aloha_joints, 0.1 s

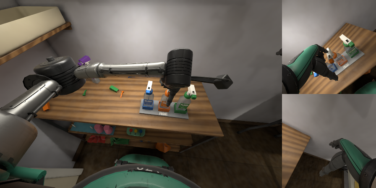R joints 68 88 -40 97 80 -77 18, 489 -498 351, 0 0 -100, 99 -17 0, 96, tips 15 -12 123, 21 106 124, 4 106 125, -13 107 122, -28 104 102. L joints 83 16 -79 118 44 -100 83, 394 -84 231, 1 -1 -100, -98 19 -1, 66, tips 15 8 124, 15 -102 125, 6 -43 74, -10 -40 66, -21 -39 60. Torso joints 259. Base. Camera 126 9 546, 62 8 -78, 11 -99 -1
[1.453, 0.274, -1.379, 2.067, 0.774, -1.738, 1.442, 0.69, 0.015, 0.008, 0.124, 0.015, -0.102, 0.125, 0.006, -0.043, 0.074, -0.010, -0.040, 0.066, -0.021, -0.039, 0.060, 1.181, 1.530, -0.691, 1.687, 1.398, -1.339, 0.311, 1.00, 0.015, -0.012, 0.123, 0.021, 0.106, 0.124, 0.004, 0.106, 0.125, -0.013, 0.107, 0.122, -0.028, 0.104, 0.102, 0.259, 0.000, 0.000, 0.000]

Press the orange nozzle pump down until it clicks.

[1.432, 0.281, -1.402, 2.072, 0.751, -1.723, 1.451, 0.69, 0.015, 0.009, 0.124, 0.015, -0.102, 0.125, 0.006, -0.043, 0.074, -0.010, -0.040, 0.066, -0.021, -0.039, 0.060, 1.182, 1.525, -0.691, 1.683, 1.394, -1.342, 0.310, 1.00, 0.015, -0.012, 0.123, 0.021, 0.106, 0.124, 0.004, 0.106, 0.125, -0.013, 0.107, 0.122, -0.028, 0.104, 0.102, 0.259, 0.000, 0.000, 0.000]
